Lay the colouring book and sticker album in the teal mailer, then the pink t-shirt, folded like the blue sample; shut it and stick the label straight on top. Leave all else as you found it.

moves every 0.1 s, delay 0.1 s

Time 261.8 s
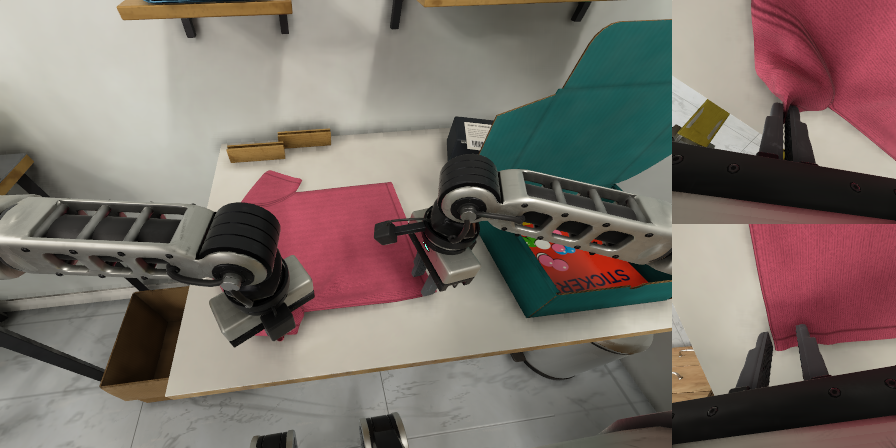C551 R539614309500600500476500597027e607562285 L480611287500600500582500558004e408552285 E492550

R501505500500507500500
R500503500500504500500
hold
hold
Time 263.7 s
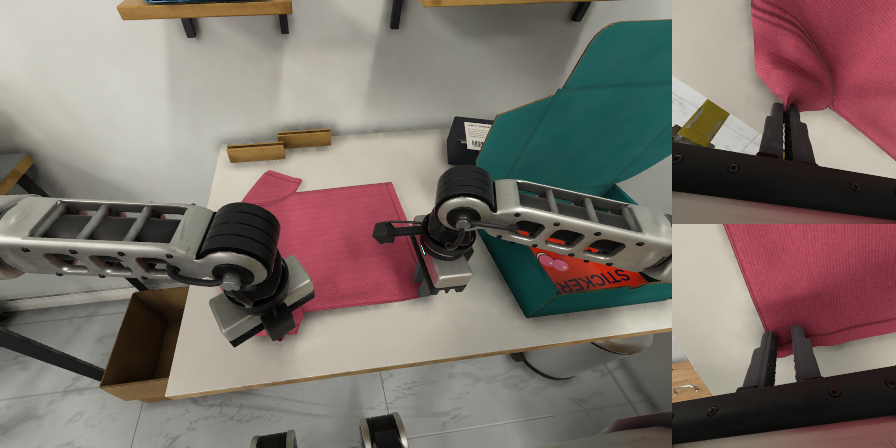C551 R539618309500600500487500599018e607564284 L480611287500600500582500558004e408552285 E492550

R500501503
R500501502500500500497
R499501502
R499501503500500500497
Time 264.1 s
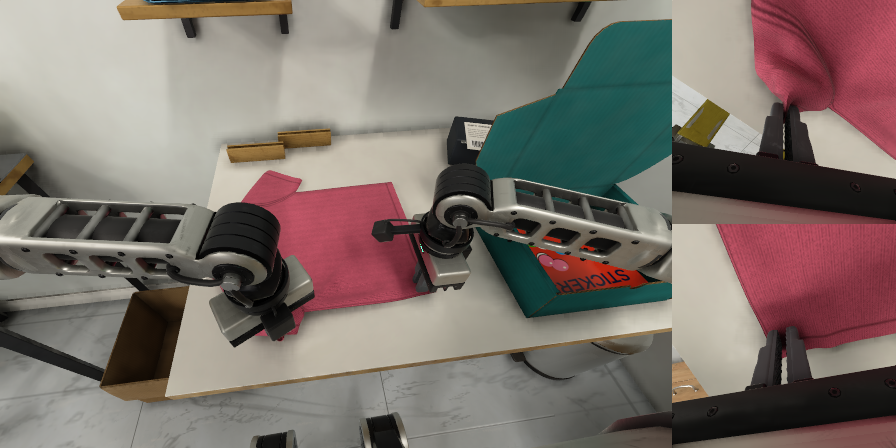C551 R539618310500600500487500599007e606564285 L480611287500600500582500558004e408552285 E492550

R500501503
R500501502
R500502502
hold
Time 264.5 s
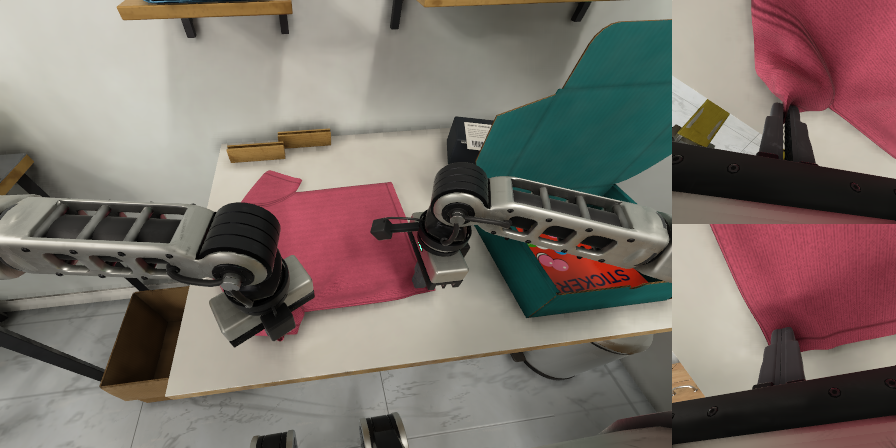C551 R539618311500600500487500599000e606564285 L480611287500600500582500558004e408552285 E492550

hold
R500503500
hold
hold
hold
hold
hold
hold
hold
R501502500
hold
hold
R500503500
hold
hold
hold
hold
hold
R501502500
hold
R500503500
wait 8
R501502500
hold
R500503500
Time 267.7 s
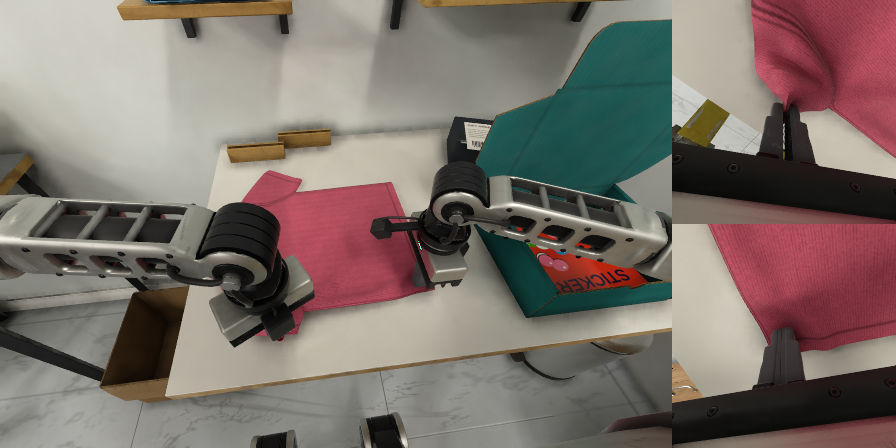C551 R538618312500600500487500599000e606564285 L480611287500600500582500558004e408552285 E492550

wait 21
R501499500500497500500
R501495500500494500500
R500492500500491500500
R500491500500489500500
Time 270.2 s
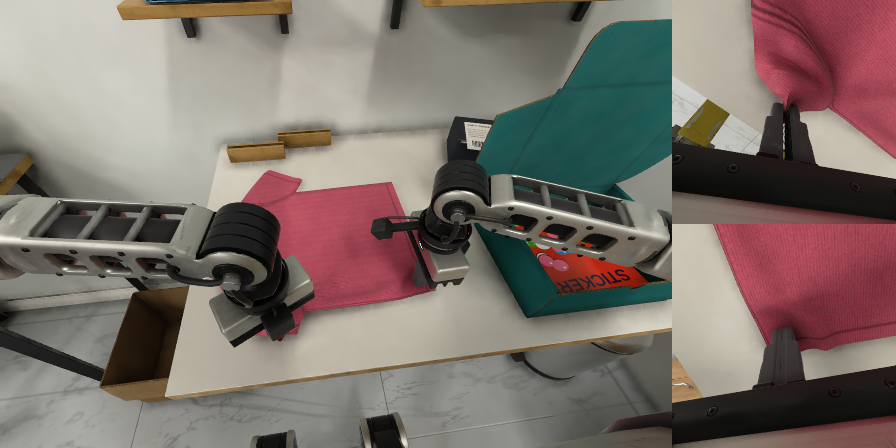C551 R539617311500600500483500599000e606564285 L480611287500600500582500558004e408552285 E492550

R500493499499487500500
R499495498499485500507
R499496498500484500500
R498497497500483500506
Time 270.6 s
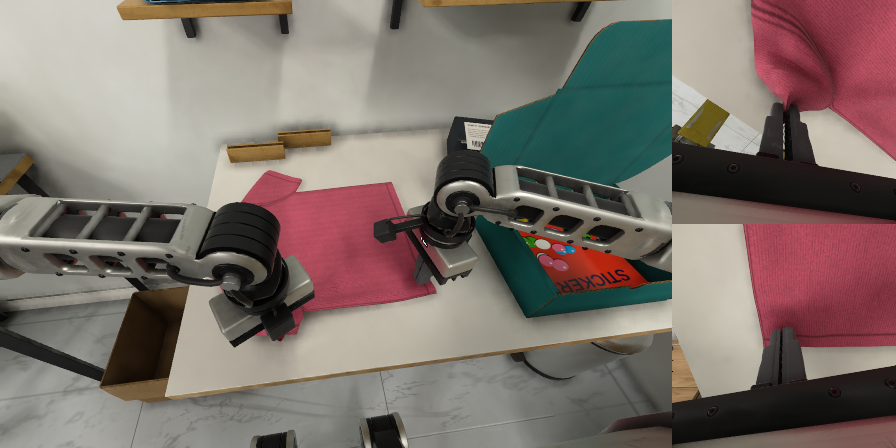C551 R539614311500600499464501593004e606562286 L480611287500600500582500558004e408552285 E492550

R498498496500483500500
R498498496500483500506
R498498496500483500500
R497498496500484500506
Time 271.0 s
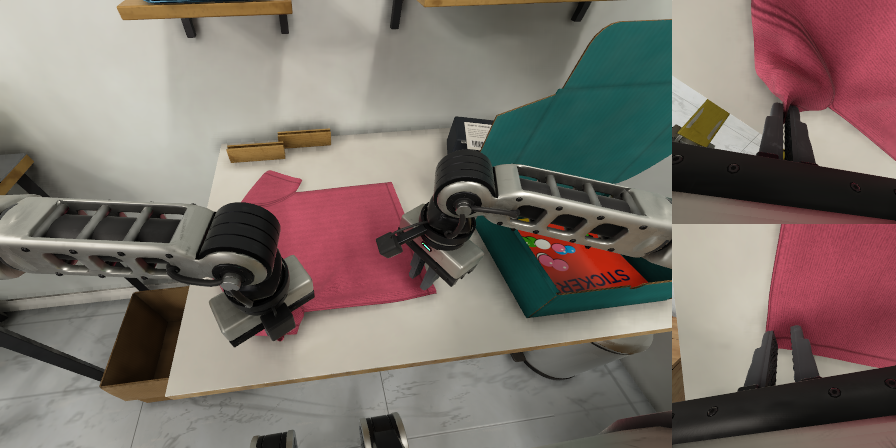C551 R538613309500600500438501578016e606560287 L480611287500600500582500558004e408552285 E492550

R497499496500484500500
R498499496500483500506
R499500497500483500500
R499500497500483500506
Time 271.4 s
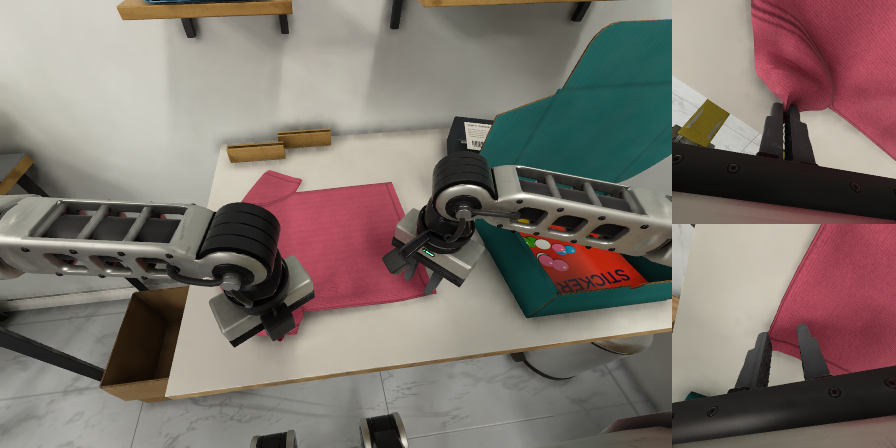C551 R537612308500600500422500562028e606560288 L480611287500600500582500558004e408552285 E492550

R499500498500483500500
R499500498500484500506
R499501498500484500500
R499501498500483500504
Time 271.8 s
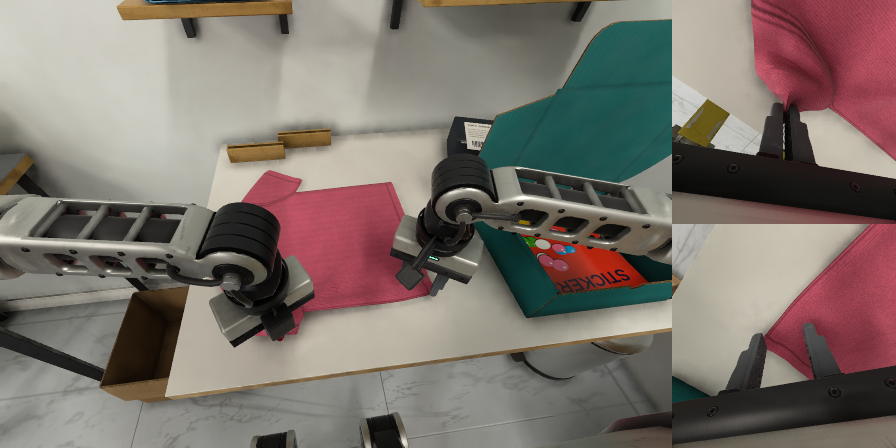C551 R536612307500600500409500540040e606559288 L480611287500600500582500558004e408552285 E492550

R499501499500483500500
R499502499500484500500
R499503499500484500500
R500502499500484500500
